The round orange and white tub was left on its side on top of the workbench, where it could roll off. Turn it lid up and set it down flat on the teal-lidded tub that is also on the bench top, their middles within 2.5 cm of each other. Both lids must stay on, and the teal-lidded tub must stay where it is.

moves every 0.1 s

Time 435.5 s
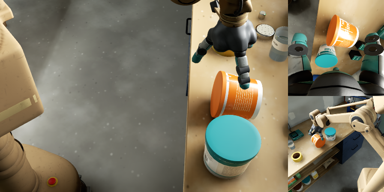C550 R550649399509600498597490478133t500420620i570540620m430540620e443555404

R506523504501489511500
R504517502501493507500
R502511501501496504500
R501506500
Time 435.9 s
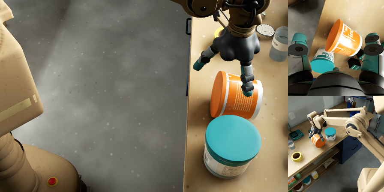C550 R552656400500600500599500487133t500420620i570540620m430540620e449568404

hold
hold
hold
hold
R498523498500499500500t500502500i498499500m502499500
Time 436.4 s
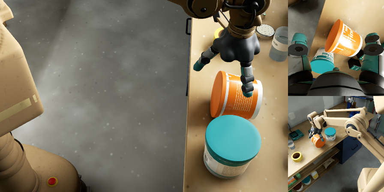C550 R552657399500600500599500487133t500420620i570540620m430540620e449568404

R497546496t500506500i495497500m505497500
R498553497t500509500i493496500m507496500
R499546499t500510500i491495500m508495500
R499532501t500511499i491495499m509495499
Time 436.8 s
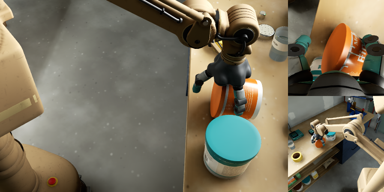C550 R551677399500600500599500488125t500430620i564537619m436537619e453579403

R499521500t500511500i501500500m501500500
R500515500t500500501i495497502m505497502
R500512500t500504502i484491505m515491505
R500510500t500512501i472484504m527484504
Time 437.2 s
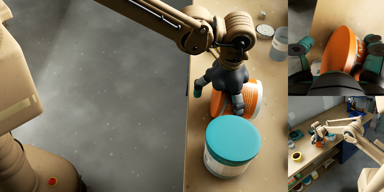C550 R551680399501600500599499488123t500436621i566538618m434538618e454583403

Rt500521499i464479501m535480501
Rt500517499m535480501
Rm535480501
Rt500485499i487492501m513493501
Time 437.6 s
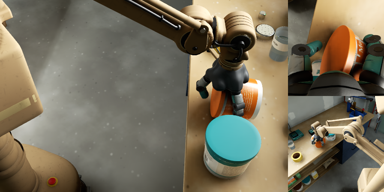C550 R551680399501600500599499488110t500454620i565538618m435537619e454583403

Rt500486499i483490501m516491501
Ri480489500m519489500
Ri477487500m522487500
Ri475485500m524486500
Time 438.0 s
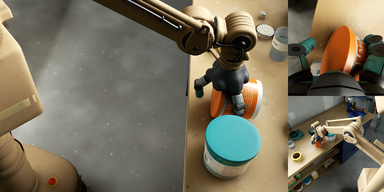C550 R551681399500600500599500488119t500440620i565538616m435537617e454584403

Ri472484500m526485500
Ri470483500m529483500
Ri468481499m531482499
Ri465480498m533481498
Ri463479497m535480497
R500507500i461477496m537478496
R500503500500499500500i459476495m539477495
R500498500i457475495m541476495
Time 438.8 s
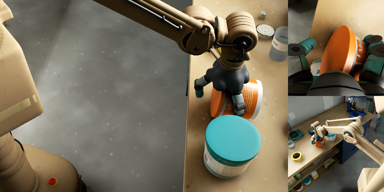C550 R551680399499600500599501489118t500440619i565537616m436537617e454584403

R500491499500497499500i456474494m542475494
R500483498500493499500i454474493m544475493
R499473496500489499500i454473492m546474492
R498465495500485498500
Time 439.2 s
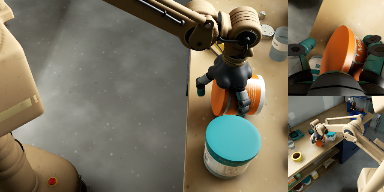C550 R551675397498600500600502501118t500440619i564537617m436537617e453581403

R499463494500482498500
R500464493500481498500
R500465493500480498500
R500466493500480498500
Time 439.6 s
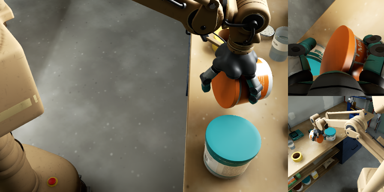C550 R552662394498600500596502529118t500440619i564537617m436537617e451573402

R501467494500480498500
R502469494501480498500
R502472494500480499500
R502474493500480499500
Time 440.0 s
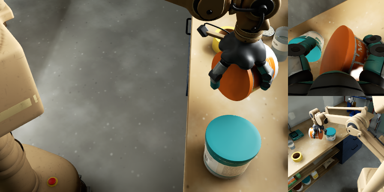C550 R553652392498600499582502557118t500440619i564537617m436537617e450569401

R503475494499480500500
R503476493497480502500
R503478492495480503500
R503480491494480504500
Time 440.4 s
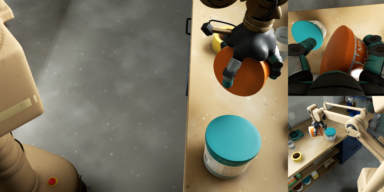C550 R555644388493599492561510578118t500440619i564537617m436537617e450572401

R502482490492480505500
R502483489490480505500
R502484488489480505500
R501486487487480504500
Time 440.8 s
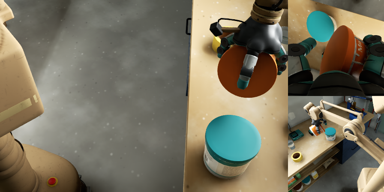C550 R556639383489596474534528590118t500440619i564537617m436537617e453579403

R500488486486480503500
R499490485486480503500
R499490484486480502500
R498491482485480500500
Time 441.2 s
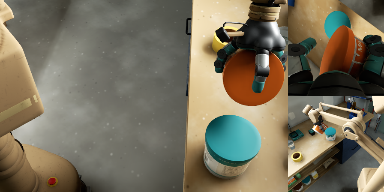C550 R557637376496587451505549587118t500440619i564537617m436537617e451574405

R496490483485481499500m546473492
R495490483486482498500
R494491484486483497500
R493492484486485497500
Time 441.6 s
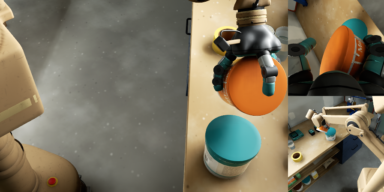C550 R556636368513574434485567572118t500440619i564537617m436537617e447562406

R493493485486486496500
R493494486486487495500
R492496487486489494500
R492497489486490494500
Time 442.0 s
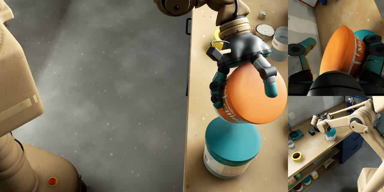C550 R554635362530557423479582553118t500440619i564537617m436537617e443556406

R492499492487491494500
R492501494487492493500
R492503495487494493500
R492504496487495493500
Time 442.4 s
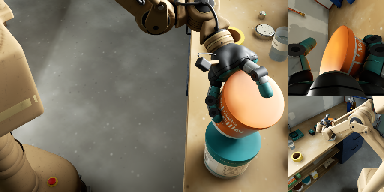C550 R551637359543537418482593533118t500440619i565537617m436537617e444556405

R493504498487496493500
R493504500487497492500
R494503502489498493500
R495502502491500495500
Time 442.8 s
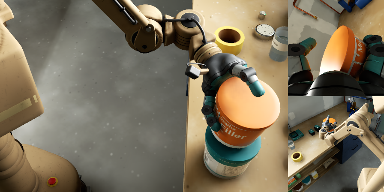C550 R550640358550517415491598515118t500440619i565537617m435537617e447562406

R496501502493501496500
R497499501496500497500
R498498501498500498500
hold
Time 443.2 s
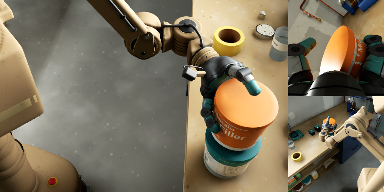C550 R549641359550511414495599509118t500440619i565537617m435537617e449566406

hold
hold
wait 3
R497500501499500500500
R497504501
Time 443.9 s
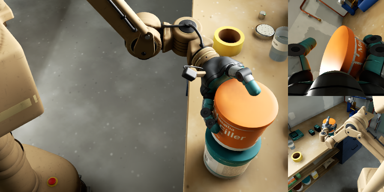C550 R549642359550510414495599509118t500440619i565537617m435537617e449567406

R497508501498500499500
R497508501
R497507501499500499500
R497505501
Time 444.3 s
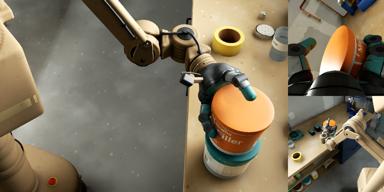C550 R549646359550508414496600507118t500440619i565537617m435537617e451571407

R498502501
R498500500
R499501500
hold
hold
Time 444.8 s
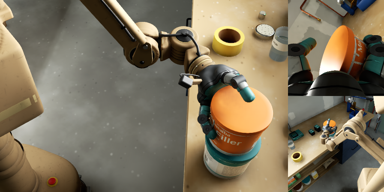C550 R548647359550508414497600507118t500440619i564537617m436537617e451572407

Rt500499500i487493503m513493503
Rt500496500i488493503m512493503
Rt500492500i490494503m510494503
Rt500490500i491495504m509495504
Rt500489500i494496505m506496505
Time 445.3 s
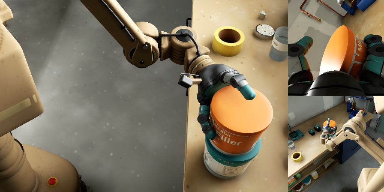C550 R548647359550508414496600507126t500432620i566538617m434538617e451572407

R499501500t500489500i496498505m504498505
Rt500491500i497498505m503498505
Ri499499503m501499503
Rt500496500
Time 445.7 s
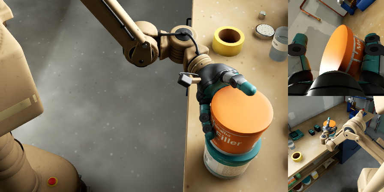C550 R548647360550508414496600507133t500421620i569540620m431540619e451572407

Ri497498502
R499499500m504498502
R497497503
R494496509
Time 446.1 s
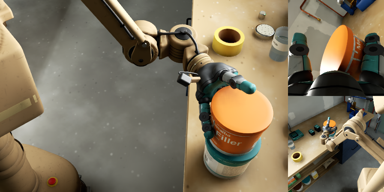C550 R547647360550508414496600507133t500419620i569540620m431540620e451571407

R490496517
R485495525i498499501
R482494531502500501500i502501499m499501500
R479489535506500503500i503502499m497502499
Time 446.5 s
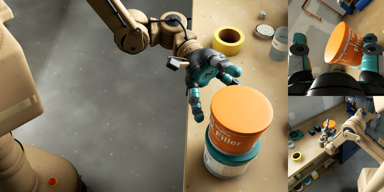C550 R541645372550510414495599509133t500419620i567539621m432539621e449567412

R477483537509500505500
R478477536511500507500i502501499
R480471533513500508500
R484470527513500508500
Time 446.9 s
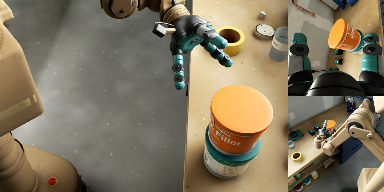C550 R532635386548529418485596525133t500419620i569540620m430540620e439550419

R488472519512500507500
R493477512509500505500
R496483507506501504500
R498490504503500502500
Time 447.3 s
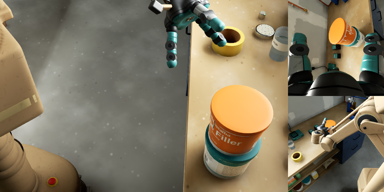C550 R529626391545542421479591537133t500419620i570540620m430540620e429538419

R499496502502500501500
hold
R500500500500500500500
hold
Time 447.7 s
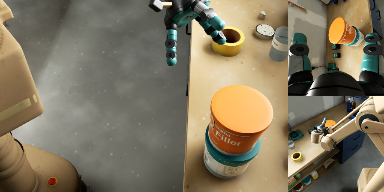C550 R529626392545543422478590537133t500419620i570540620m430540620e428537419

hold
hold
hold
hold
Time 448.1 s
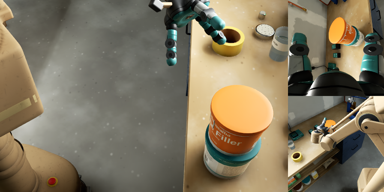C550 R529626392545543422478590537133t500419620i570540620m430540620e428537419

hold
hold
hold
hold
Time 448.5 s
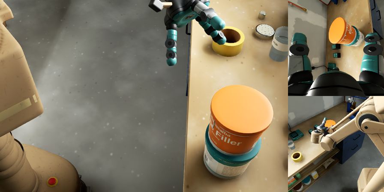C550 R529626392545543422478590537133t500419620i570540620m430540620e428537419

done
